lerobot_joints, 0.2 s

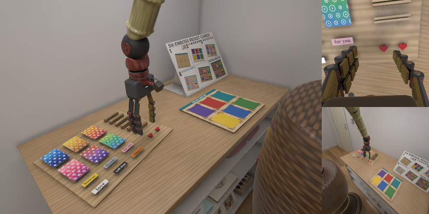R joints -5 25 53 74 -1 28 0, 587 48 85, 0 -1 -100, 10 -99 1, 70. Torso joints 410. Base. Camera 119 435 489, 61 -62 -49, -73 -68 -5
{"j1.pos": -5.2, "j2.pos": 25.1, "j3.pos": 52.7, "j4.pos": 74.1, "j5.pos": -1.2, "j6.pos": 27.9, "j7.pos": 0.3, "grip.pos": 53, "t1.pos": 410.1, "forward.pos": 0.0, "left.pos": 0.0, "turn_left.pos": 0.0}

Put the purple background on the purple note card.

{"j1.pos": -9.8, "j2.pos": 28.2, "j3.pos": 50.6, "j4.pos": 70.6, "j5.pos": 0.5, "j6.pos": 29.7, "j7.pos": 2.2, "grip.pos": 53, "t1.pos": 410.1, "forward.pos": 0.0, "left.pos": 0.0, "turn_left.pos": 0.0}
